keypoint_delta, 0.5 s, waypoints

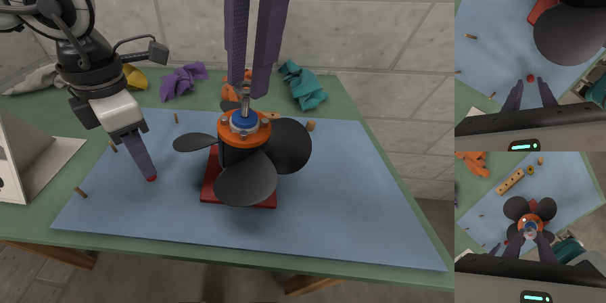R 27 121 237, 0 100 0, 63 0 -78, 35. L -168 293 232, 0 100 0, 63 0 -78, 39. Base. Head 0 48. Camera 354, 0 74 67, 100 0 0

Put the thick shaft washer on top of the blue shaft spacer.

R501516500505500492493500507 L500500500 B500500500 E500500
